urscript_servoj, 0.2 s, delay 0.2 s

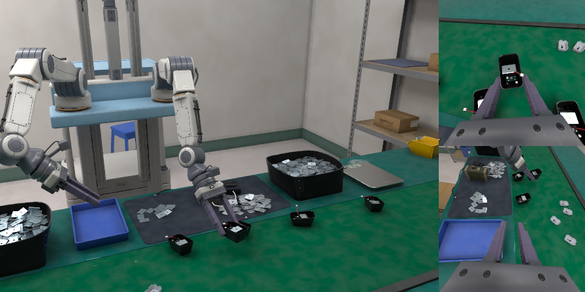R joints 19 64 69 50 70 49, 816 -182 169, 7 74 -67, 100 -10 0, 25. L joints -8 71 80 48 -24 150, 942 166 65, 71 20 -67, 27 -96 0, 46. Torso joints 749. Camera 1831 -244 674, -86 37 -34, 39 92 0
servoj([0.3269, 1.1197, 1.2109, 0.8741, 1.2193, 0.8486]) # right
rq_move(177) # right
servoj([-0.1384, 1.2473, 1.3911, 0.8429, -0.4115, 2.6263]) # left
rq_move(110) # left
set_torso([0.749])

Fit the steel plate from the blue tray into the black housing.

servoj([-0.0567, 1.4067, 1.1522, 0.8460, -0.3292, 2.5469]) # left
rq_move(135) # left
